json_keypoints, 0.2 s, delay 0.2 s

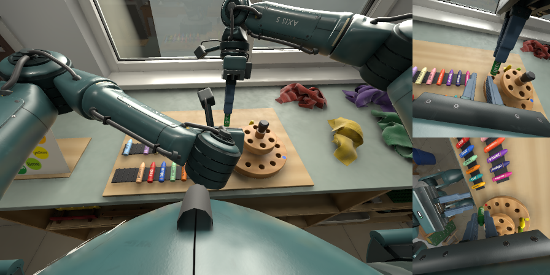R 441 -80 201, -44 7 -89, 89 -11 -45, 14. L 392 -44 167, 81 -13 -57, -15 -99 1, 21. Base. Head -3 49. Camera 108 -4 464, 66 -3 -75, -5 -100 0
{"right": {"points": [493.9, -88.6, 308.4, 425.5, -77.8, 208.9, 456.1, -81.5, 193.4]}, "left": {"points": [294.6, -29.0, 235.6, 389.0, -64.8, 167.4, 395.2, -23.8, 167.2]}, "base": [0.0, 0.0, 0.000], "head": [-0.051, 0.850]}

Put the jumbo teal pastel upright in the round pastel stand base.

{"right": {"points": [477.9, -174.1, 345.4, 437.8, -171.7, 231.4, 466.0, -171.1, 225.2]}, "left": {"points": [303.9, -12.8, 233.3, 374.9, -42.7, 138.9, 379.0, -1.4, 138.0]}, "base": [-0.1, 0.0, 0.000]}
